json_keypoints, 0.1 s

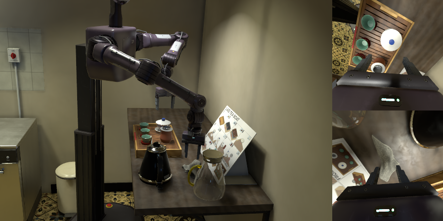R 553 -152 935, 0 0 -100, -100 -9 0, 48. L 307 149 1068, 1 0 -100, 71 71 0, 90. Base. Camera 828 -1590 1640, -27 91 -31, 95 30 6
{"right": {"points": [553.0, -151.6, 1055.4, 586.7, -149.0, 935.3, 519.0, -154.8, 935.4]}, "left": {"points": [305.7, 148.7, 1188.4, 345.4, 187.4, 1068.6, 267.6, 109.7, 1068.2]}, "base": [0.0, 0.0, 0.000]}

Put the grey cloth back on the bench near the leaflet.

{"right": {"points": [533.0, -151.9, 1095.5, 586.2, -147.6, 975.3, 478.6, -156.9, 975.8]}, "left": {"points": [306.9, 148.0, 1187.4, 345.9, 186.7, 1067.4, 268.1, 109.1, 1067.4]}, "base": [0.1, 0.0, 0.000]}
